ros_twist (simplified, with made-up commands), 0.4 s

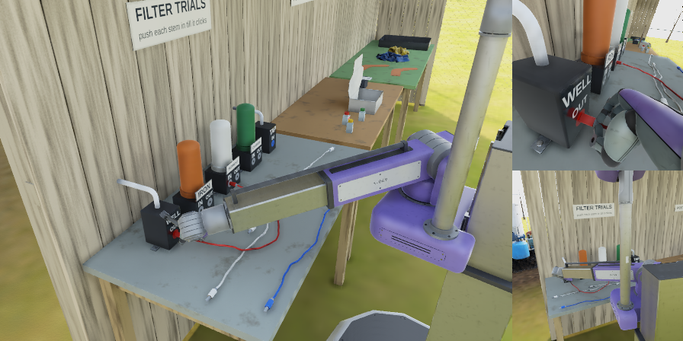R 631 507 30, 50 13 -86, 26 -97 0, 0, tips 16 40 104, 19 56 102, 7 32 72, -8 29 66, -17 31 58. Base. Camera -178 1139 837, 55 -68 -48, -78 -62 -1

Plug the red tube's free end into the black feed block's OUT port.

twist: {linear: {x: 0.000, y: 0.000, z: 0.000}, angular: {x: 0.00, y: 0.00, z: 0.00}}
gripper: {position: 0.012}
thumb: {thumb_x: -0.005, thumb_y: -0.061, thumb_z: 0.024}
index: {index_x: -0.010, index_y: 0.058, index_z: 0.026}
middle: {middle_x: 0.000, middle_y: 0.005, middle_z: 0.016}
ring: {ring_x: 0.000, ring_y: 0.003, ring_z: 0.014}
little: {little_x: -0.003, little_y: 0.004, little_z: 0.017}
cmd_vel: {linear: {x: 0.000, y: 0.000}, angular: {z: 0.000}}
